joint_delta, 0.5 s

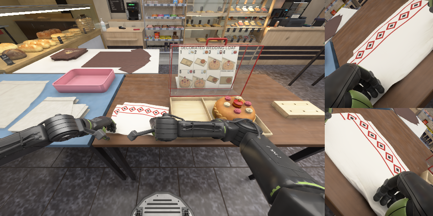R joints 65 17 -78 123 33 -99 76, 390 33 18, 2 0 -100, 96 27 2, 29, tips 15 25 125, 21 68 125, 4 69 125, -13 69 122, -27 71 109. L joints 45 77 -54 136 51 -63 47, 391 255 19, 1 -1 -100, -97 25 -1, 28, tips 15 -25 125, 21 -68 125, 4 -68 125, -12 -69 122, -27 -71 109. Torso joints 347. Base. Camera 103 2 479, 71 0 -70, 0 -100 0

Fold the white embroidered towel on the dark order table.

R576494576435616541378536t500482500i500518500m500518500r500517500l500518500 L581516560484694477340536t500518499i500482500m500482500r500482500l500483500 B500500500
